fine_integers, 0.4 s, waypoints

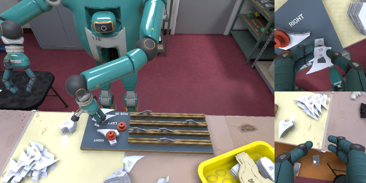R 434 -321 187, 54 0 -84, 22 -96 14, 33, tips 0 -26 145, 12 25 146, -12 25 147. L 494 -13 76, -13 5 -99, -55 -83 3, 26, tips 0 22 145, 12 -21 147, -12 -21 147. Base. Camera 913 195 716, -67 -4 -74, -4 100 -1
43373,-32096,18734,29183,3927,8520,3331,0,-2563,14506,1152,2480,14648,-1151,2478,14659,49433,-1334,7564,-29888,8996,2221,2603,0,2198,14522,1151,-2096,14663,-1152,-2135,14660,0,0,0

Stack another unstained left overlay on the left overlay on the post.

43396,-32105,18757,29188,3928,8525,3356,0,-2574,14504,1152,2491,14642,-1152,2489,14653,49507,-1345,6755,-29892,8982,2273,2392,0,2085,14569,1152,-2071,14654,-1152,-2034,14685,9,3,0
